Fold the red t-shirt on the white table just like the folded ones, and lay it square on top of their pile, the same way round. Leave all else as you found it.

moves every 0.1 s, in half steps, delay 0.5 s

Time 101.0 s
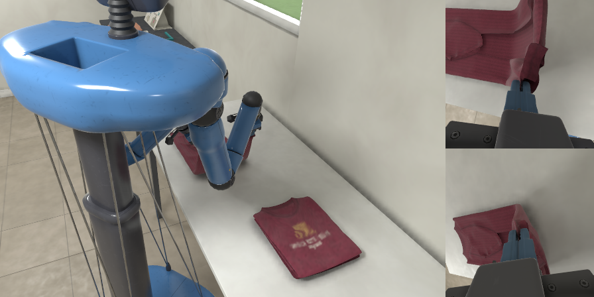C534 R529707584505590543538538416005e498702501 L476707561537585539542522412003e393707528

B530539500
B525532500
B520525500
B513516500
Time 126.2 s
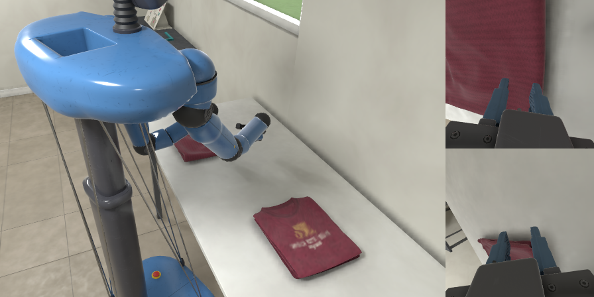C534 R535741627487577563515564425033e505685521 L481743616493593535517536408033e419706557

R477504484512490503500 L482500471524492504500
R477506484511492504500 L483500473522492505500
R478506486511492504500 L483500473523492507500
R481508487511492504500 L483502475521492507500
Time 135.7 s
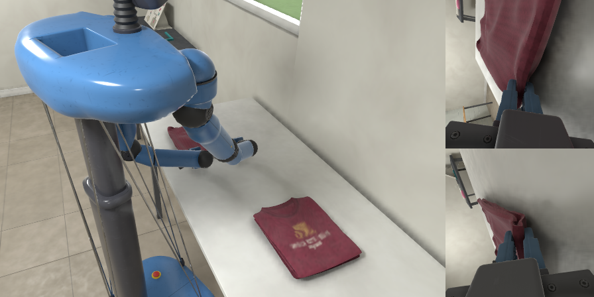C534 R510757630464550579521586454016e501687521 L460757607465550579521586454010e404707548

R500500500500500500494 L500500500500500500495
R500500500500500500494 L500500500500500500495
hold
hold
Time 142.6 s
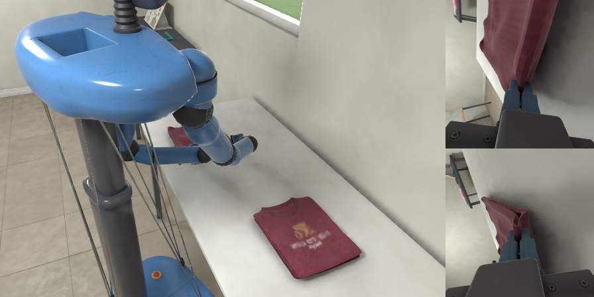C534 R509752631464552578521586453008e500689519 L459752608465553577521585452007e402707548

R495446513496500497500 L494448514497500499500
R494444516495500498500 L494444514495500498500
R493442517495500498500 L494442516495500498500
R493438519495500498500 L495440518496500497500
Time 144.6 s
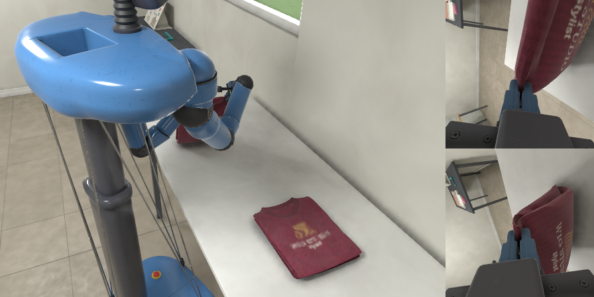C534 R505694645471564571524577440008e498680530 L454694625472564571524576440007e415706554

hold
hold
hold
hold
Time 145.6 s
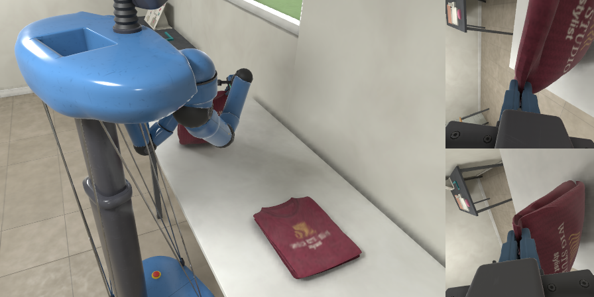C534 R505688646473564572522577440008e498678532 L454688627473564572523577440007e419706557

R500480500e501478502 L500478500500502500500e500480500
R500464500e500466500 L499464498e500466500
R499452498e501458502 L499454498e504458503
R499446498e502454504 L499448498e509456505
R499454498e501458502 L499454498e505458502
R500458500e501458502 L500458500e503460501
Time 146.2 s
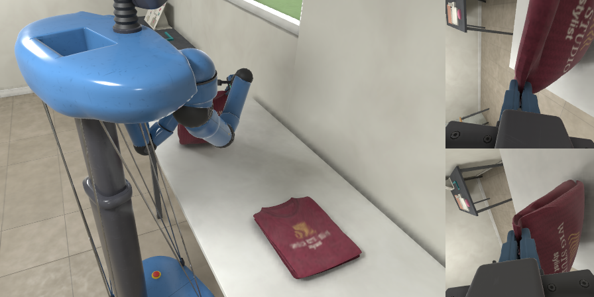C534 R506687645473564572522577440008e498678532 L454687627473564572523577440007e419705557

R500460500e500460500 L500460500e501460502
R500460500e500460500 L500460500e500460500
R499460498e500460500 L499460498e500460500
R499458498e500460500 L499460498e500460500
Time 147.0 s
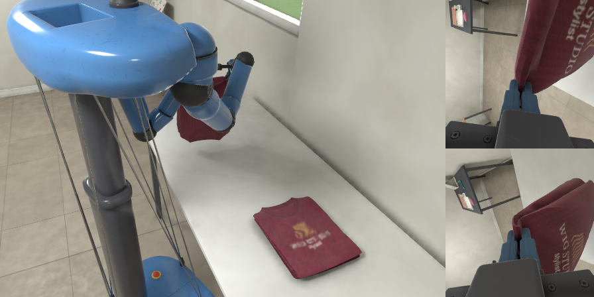C534 R506669646473564572522577440008e498660533 L454669627474564572522577440007e421688557

hold
hold
L500496500
hold
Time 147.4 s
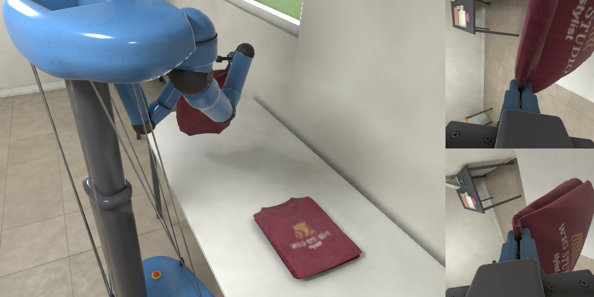C534 R506660646473564572522577440008e498652533 L454660626474564572522577440007e420679557

hold
hold
hold
hold
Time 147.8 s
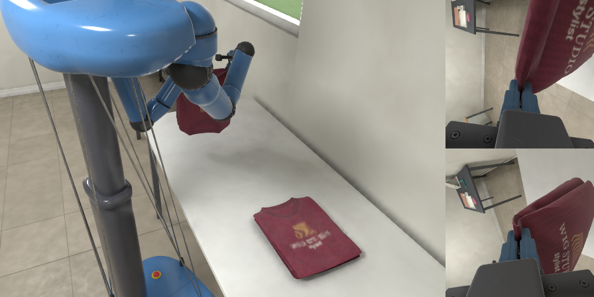C534 R505659646473564572522577440008e498650532 L454659627474564572522577440007e419677557

hold
hold
hold
hold
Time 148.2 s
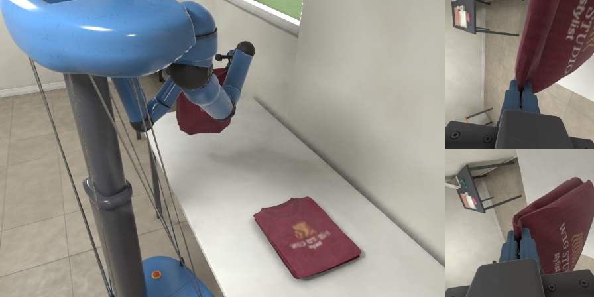C534 R506659646473564572522577440008e498650532 L454659627474564572522577440007e419677557

hold
R505500491499506498500 L497498504498506501500
R508500485497514499500 L498500510496512500500
R507500481497518499500 L497502512496516500500
R507500481497518499500 L498502514497518499500
R505502482497518499500 L498502514497518499500
R504502480497518499500 L498502514497520499500
R506504480497520499500 L499502516497520499500
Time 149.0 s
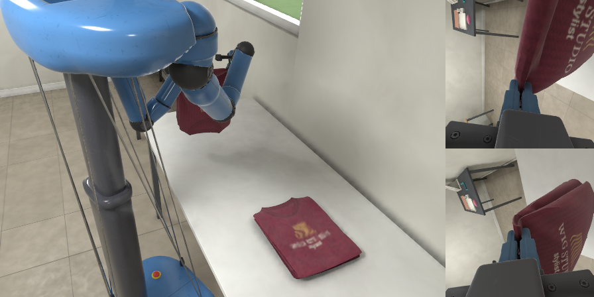C534 R506659644476565572521576439008e498650532 L454659627476565572520576438007e419677557

R506502480497520499500 L499502516497520499500
R503502479496520500500 L501502515497520499500
R502502477496522500500 L502502517498522501500
R501504475497522499500 L502502517498522501500
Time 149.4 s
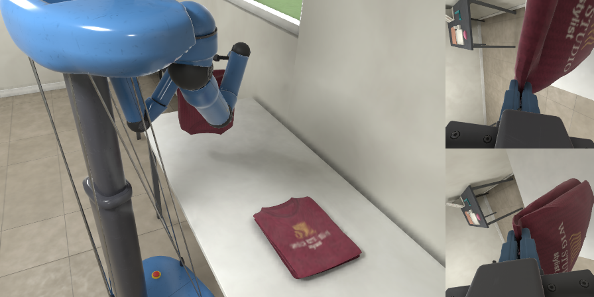C534 R508660640487566574512575435008e495654528 L454660631486567573512574434007e416677556

R499502476498522501500 L502502517498522501500
R498504477496522502500 L502502517498522501500
R497504475496522500500 L503504516498522501500
R496504473497522499500 L503504516499522498500
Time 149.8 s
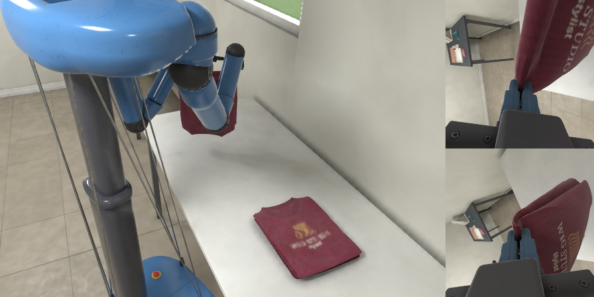C534 R509660636498568573502573432008e492657525 L454661634498569573502573431007e413678556

R494504474498524501500 L502504514499522498500
R493504472498524501500 L502502513498524501500
R491504471498522501500 L504504513498524501500
R489504472498522501500 L504504513500524500500
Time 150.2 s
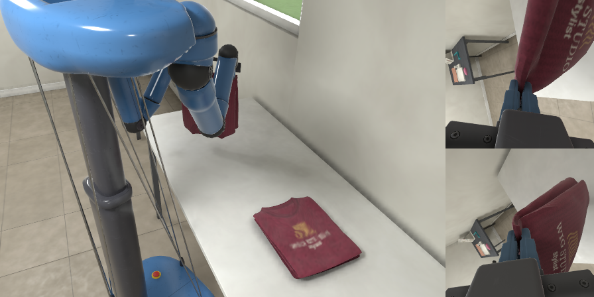C534 R509661631510570571490571431008e489661522 L454661639509570571490572431007e411678556

R488504475496524500500 L504504513500524500500
R486504476496526500500 L505502515500524500500
R483504475496524502500 L505502515500524500500
R481504474495524504500 L503504516500524500500
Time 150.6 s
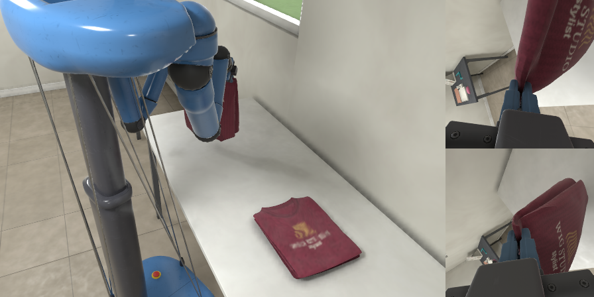C534 R507663624522571567478570432008e485663519 L455662642522571567478571433007e410678556

R477502476494524505500 L503504516502526499500
R473502477495524507500 L503502516502526499500
R473504477494524510500 L502502514501526502500
R471504476493522512500 L503502512501526502500
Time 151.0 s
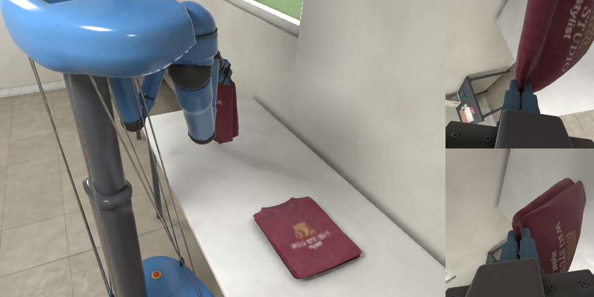C534 R505663619533573560465569436008e481665517 L456663645534571562466571438007e410678558

R469502477493522512500 L503502512500526500500
R470502479495522513500 L503502510500524500500
R468502480496520515500 L502502508500524500500
R469502482497516517500 L502502508500522500500
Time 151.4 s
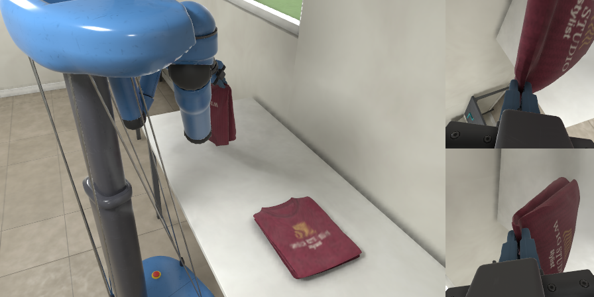C534 R499664614539577550451564441008e477664518 L457664649545571555455571446007e409677561

R468500484498512519500 L499500507500520500500
R467500487501510520500 L498500505500520500500
R467500487503506521500 L498500505502518499500
R468500489504504522500 L498500505502518499500
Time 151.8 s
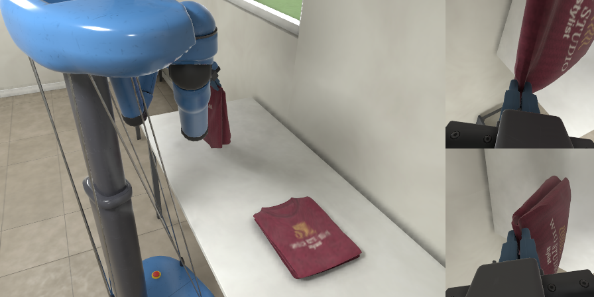C534 R493665609539583541435556448008e474663520 L458665651554571545445571455007e410677567

R468500489505502524500 L496498506500518500500
R467500491507502523500 L495498504500516500500
R468500493507502523500 L495500504501516497500
R470498492506502522500 L495500504501516497500
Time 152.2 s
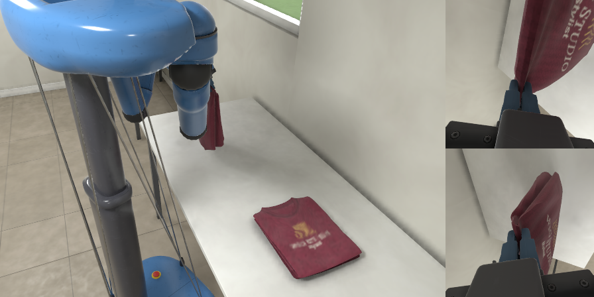C534 R486665606530588537424546454008e473662521 L458666653561571536439571464007e409675571

R470500492502504519500 L495498504502516499500
R471500494500506518500 L497498504502514499500
R473498495497506517500 L499498503500514500500
R475498494496504515500 L501500502500514500500
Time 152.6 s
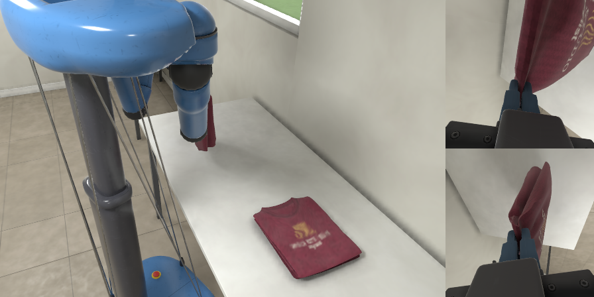C534 R478666604515590541416534457008e473664519 L457666654565570528435571472007e409674576

R475500494495502513500 L501500502502514499500
R475500494495502513500 L501500502502514499500
R476498496497502512500 L500498500502512499500
R476498496497500512500 L500498500502512499500
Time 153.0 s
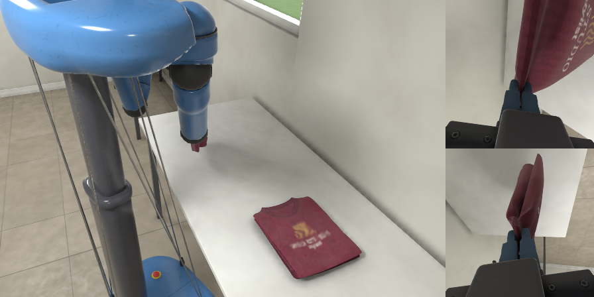C534 R472666603504591541411522461008e474664517 L457666655569569521433572481007e408673579

R478498495498498514500 L502498499502512499500
R479498497498498514500 L502500499502510499500
R481498498499498512500 L502498499502510499500
R481498498499496512500 L503498501502510499500
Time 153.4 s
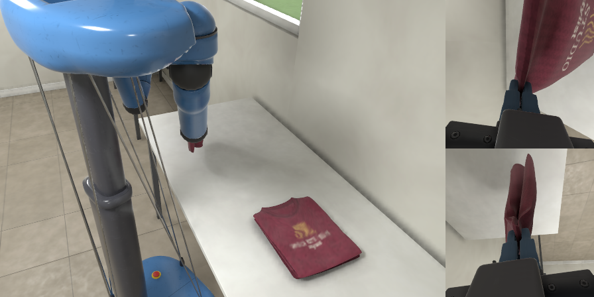C534 R466666602496592538408511462007e473664518 L457666656571569513432572488007e408672583

R481500498499494512500 L503500501504508498500
R481500498499494512500 L502500499504508498500
R483498497499494512500 L501498497502508499500
R486498498501494511500 L502498499502506499500
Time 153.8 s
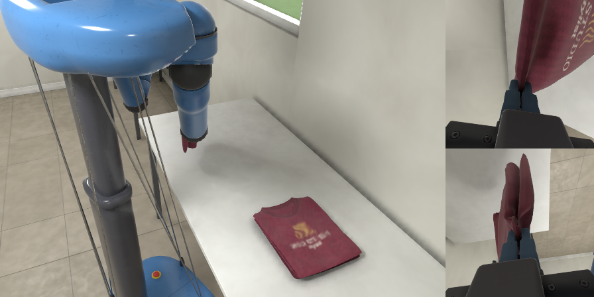C534 R462666601486592537408502461007e474664519 L457666656573568508432573495007e408671585

R486498498501494511500 L502498499502506499500
R486500498501494511500 L502498499504508498500
R488498499500492509500 L502498499
R493498499 L501500497502502499500
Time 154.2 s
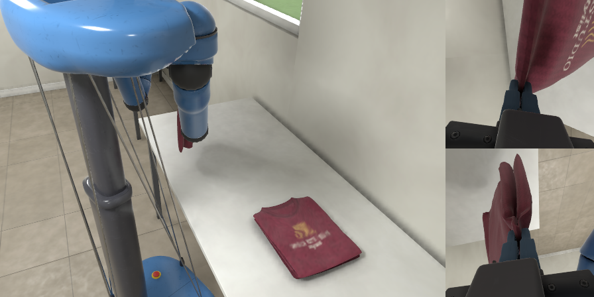C534 R457666601477591535410494458007e474664519 L458666656574568505432574500007e408670586

hold
R499500498501500502500
L500498500
R499498498
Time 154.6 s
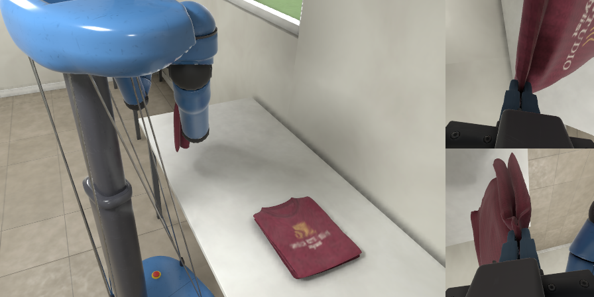C534 R454666601469589534412487454007e475664518 L458666656574567502433574505007e408670587

hold
hold
hold
hold
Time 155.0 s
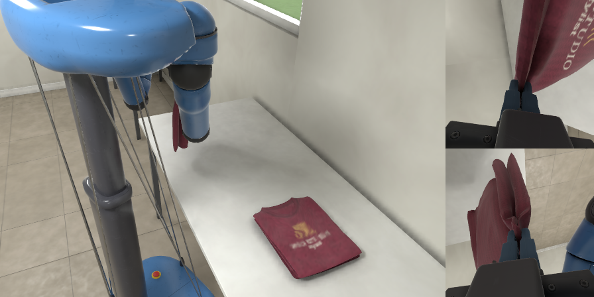C534 R454666601467588534413486452007e475664519 L458666655574567502433574505007e408670587

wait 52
B500500498
B500500493
B499500485
B499501475
B499501466
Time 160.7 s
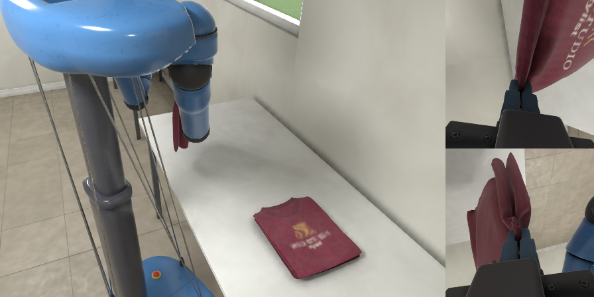C534 R454666601467588534413486452007e475664518 L458666655574567502433574505007e408670587

B499502458
B499502450
B499502443
B498502437
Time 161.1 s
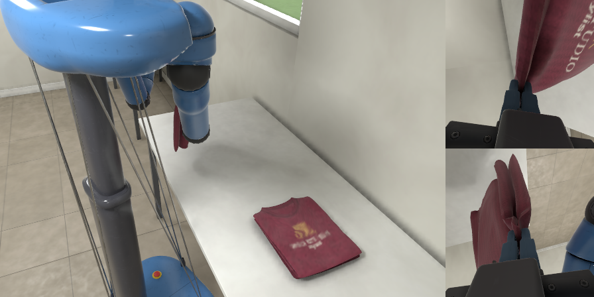C534 R457666600468588535412486455007e476664517 L463666654574567499433574507007e410670588

B498503432
B498503427
B498503423
B498503420
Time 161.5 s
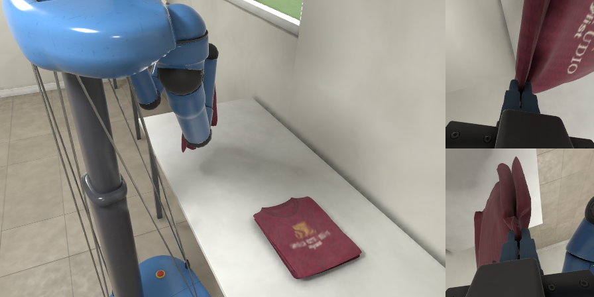C534 R470666595473588539406486468007e477664511 L484666648574567489435574516007e421670589

B498503420
B498503420
B498503421
B499503422
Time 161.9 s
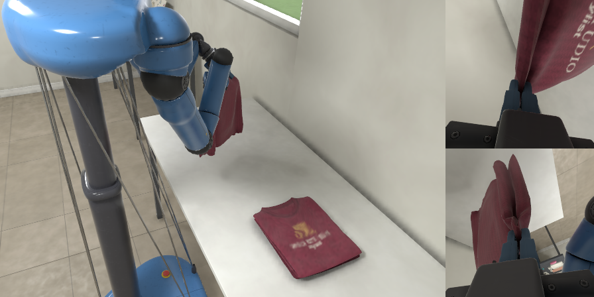C534 R489666584482588544402486488007e478664501 L513666633570567474440574530007e439670589

B498503425
B498503429
B498503435
B499503440
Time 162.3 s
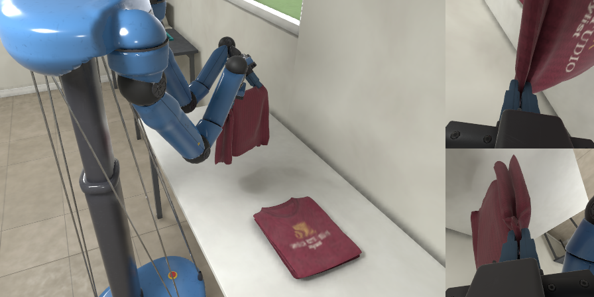C534 R507666566493588547402485512007e476664488 L543666608561567458449574544007e460670583

B499502447
B499501455
B499501463
B499501472
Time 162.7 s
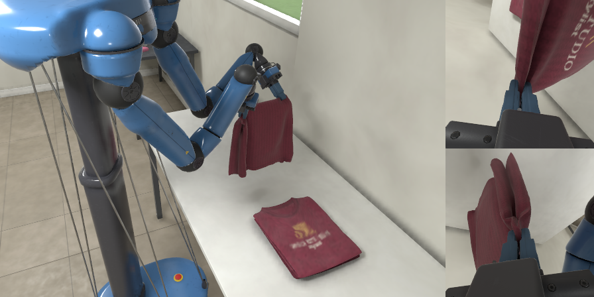C534 R520666547504588547407485534007e472664477 L564666579550567445460574554007e477670574

B499501480
B500501489
hold
hold
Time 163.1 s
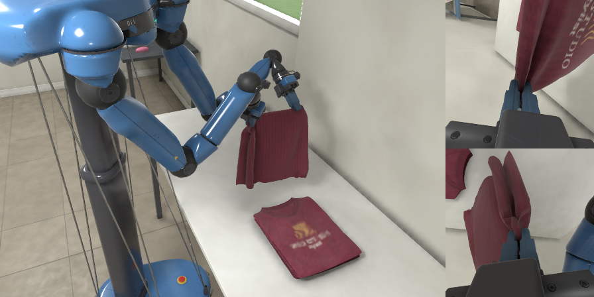C534 R525666532511588546413485548007e468664470 L574666557541567438469574559007e489670564

hold
hold
hold
hold
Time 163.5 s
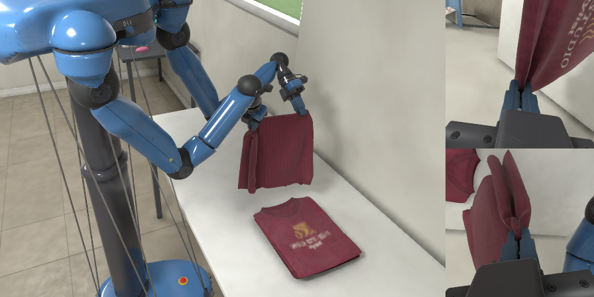C534 R527666527513588546416486552007e465664468 L576666550538567436472574561007e493670560

hold
hold
hold
hold
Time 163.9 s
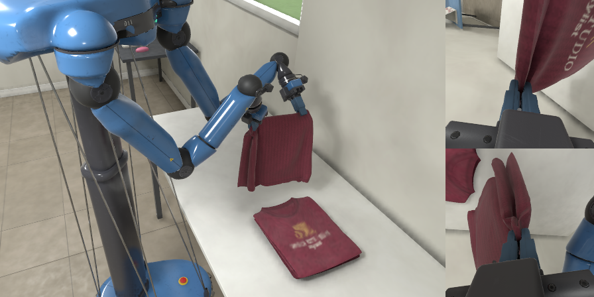C534 R527666527513588546416486552007e466664468 L577666550538567436472574561007e493670560

hold
hold
hold
hold
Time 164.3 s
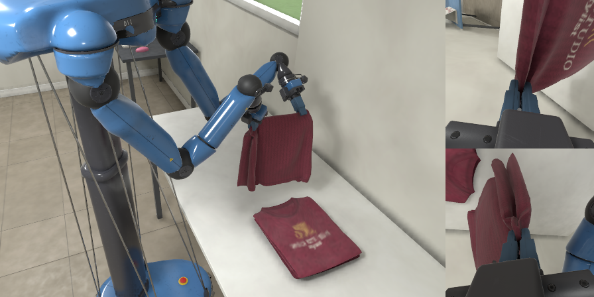C534 R527666527513588546416486552007e466664468 L577666550538567436472574561007e493670560

hold
hold
hold
hold
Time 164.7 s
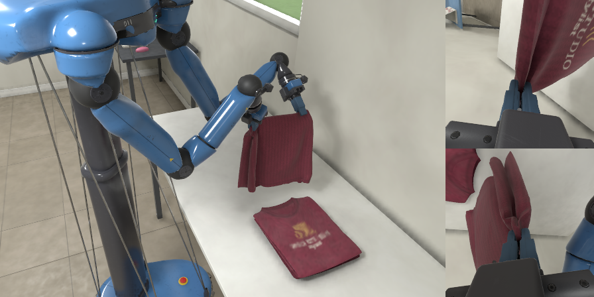C534 R527666527513588546416486552007e466664468 L577666550538567436472574561007e493670560

hold
hold
hold
hold
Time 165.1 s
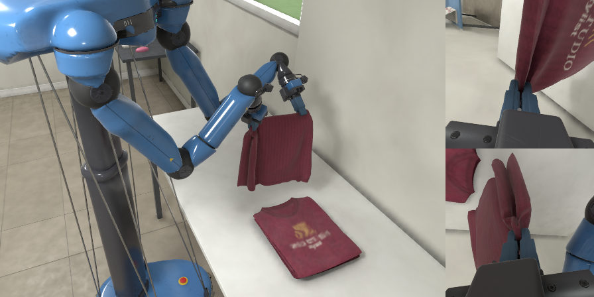C534 R527666527513588546416486552007e466664468 L577666550538567436472574561007e493670560

hold
hold
hold
hold
R502508495502500504500 L502506495505500502500
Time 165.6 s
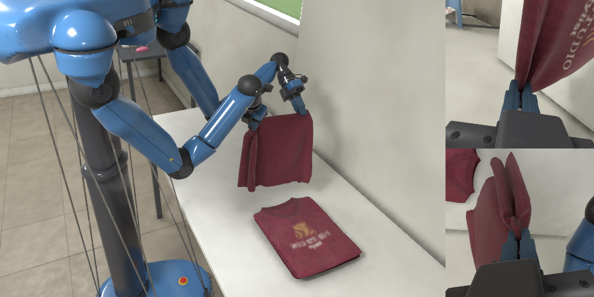C534 R527666527513588546416486552007e466664468 L577666550538567436472574561007e493670560

R505516491504502509500 L506514488510500502500
R506520486505502511500 L508518485512498501500
R508520485505502511500 L508520485512498503500
R507520483506502513500 L509522482512498503500
R507522483507502514500 L510522484514498502500
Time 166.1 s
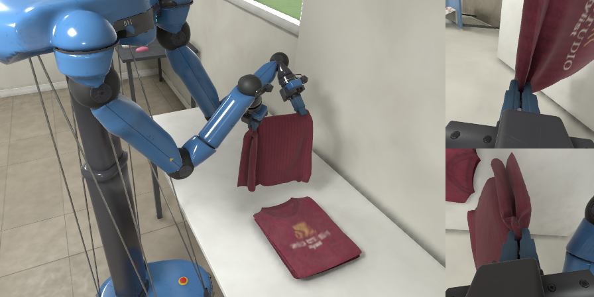C534 R527666527513588546416486552007e466664468 L577666550538567436472574561007e493670560

R509524482507502514500 L510524484514498502500
R509524482505502515500 L509524482514498502500
R510524480506502517500 L508526480514498502500
R510526480507502519500 L510526480512498503500
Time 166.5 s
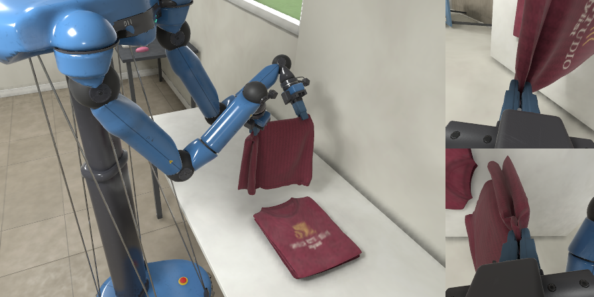C534 R528670525507587548418478553007e466664465 L578670547537573442470568566007e493670558

R510526480504502518500 L512526479512498503500
R511522477503504516500 L512524479514498502500
R511518477504504513500 L511518477512498503500
R511514477504504509500 L510514475510498502500
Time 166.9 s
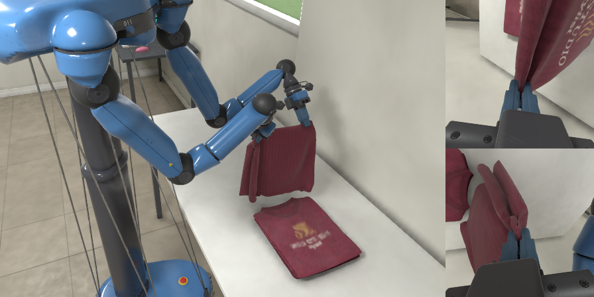C534 R530675521498585552422466553007e468664462 L580675543536579450468561573007e493670555

R512510474503506505500 L512510474509498500500
R511508472500506504500 L512508474509500500500
R511506472 L512504474507500501500
R512504474499504503500 L512504474507498501500
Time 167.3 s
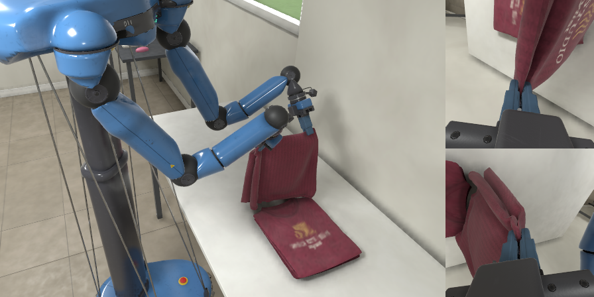C534 R533681516488582555428454553007e470664459 L583681539535584459465552578007e494671551

R511504477 L510504475507498501500
R511504477498504501500 L509502478505500502500
R509502478497504499500 L509502478504500500500
R507500479495504498500 L508500480504500500500
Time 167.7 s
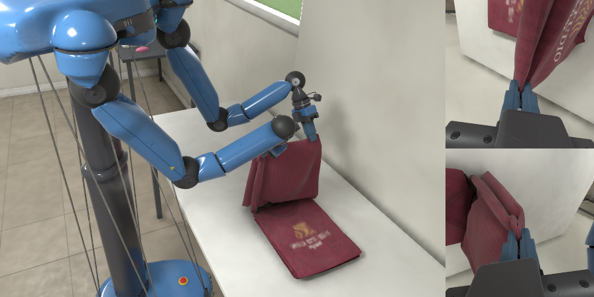C534 R536684511486581557433449554007e472663456 L586684533534587465464546581007e495670548

R507500481495504498500 L508500480504500500500
R506500484495502498500 L507500483
R504500489 L504500489502500499500
hold
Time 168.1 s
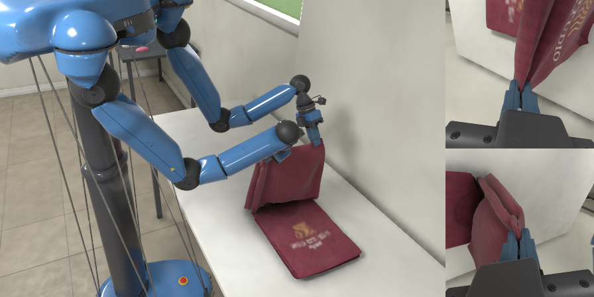C534 R538685505486581557435449556007e473663454 L588685528533589470463542583007e497669545

hold
hold
hold
L498498501
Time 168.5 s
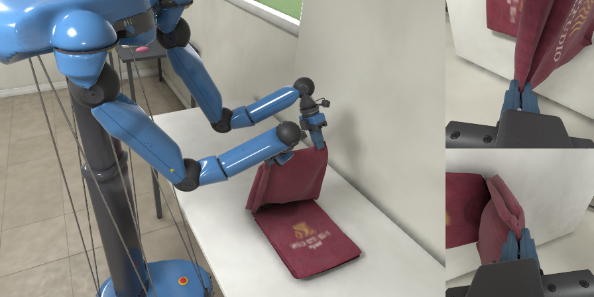C534 R540685501489583555436452560007e473663453 L590685523533590472463540584007e499668543

R498498501 L499498503
hold
hold
hold
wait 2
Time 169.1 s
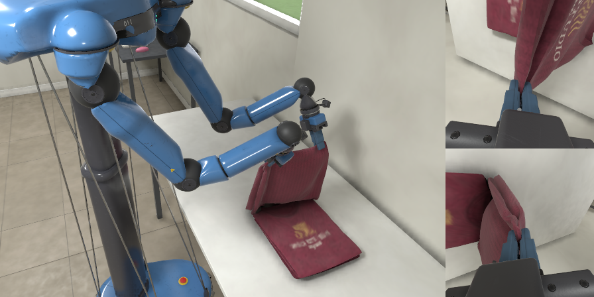C534 R540685501489583554436452560007e473663453 L590685523533590473463539584007e499668543

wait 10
R501500493498502501500 L501500493503500501500
R502500486496504500500 L502500486
R502498481493504499500 L502498481504498500500
R501498479493504499500 L503498479
R503498479493504499500 L503498479504500498500
R504500480493504499500 L504498480
